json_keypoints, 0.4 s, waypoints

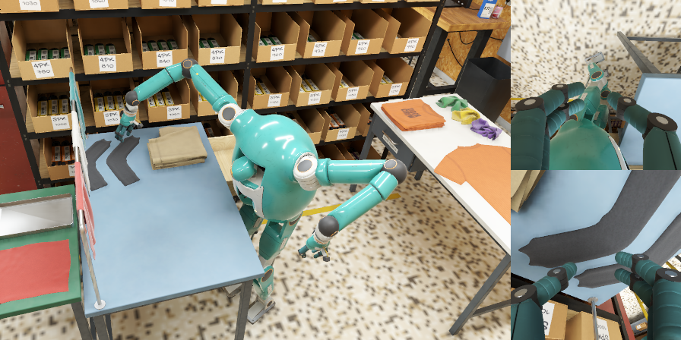R 345 -682 928, 19 -19 -96, 91 40 10, 46, tips 0 -32 146, 12 31 147, -12 31 147. L 162 415 961, -11 -23 -97, 91 -41 0, 27, tips 0 23 146, 12 -21 147, -12 -21 147. Base. Camera 1125 980 2279, -55 -52 -65, -74 66 10
{"right": {"points": [322.4, -659.3, 1043.8, 315.5, -695.1, 924.8, 375.3, -668.6, 931.6], "thumb": [0.0, -32.0, 145.5], "index": [11.5, 31.0, 146.6], "middle": [-11.5, 30.7, 146.6]}, "left": {"points": [175.1, 443.0, 1077.3, 183.8, 405.3, 961.3, 140.9, 424.3, 961.4], "thumb": [0.0, 22.6, 145.7], "index": [11.5, -21.5, 146.5], "middle": [-11.5, -21.4, 146.7]}, "base": [0.0, 0.0, 0.000]}

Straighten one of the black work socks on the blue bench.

{"right": {"points": [376.3, -759.8, 979.8, 376.8, -802.0, 862.7, 433.0, -768.2, 869.4], "thumb": [0.0, -32.3, 145.5], "index": [11.5, 31.1, 146.5], "middle": [-11.5, 30.7, 146.5]}, "left": {"points": [175.3, 442.7, 1077.3, 184.1, 405.1, 961.2, 141.2, 424.3, 961.3], "index": [11.5, -21.4, 146.4], "middle": [-11.5, -21.1, 146.6]}}
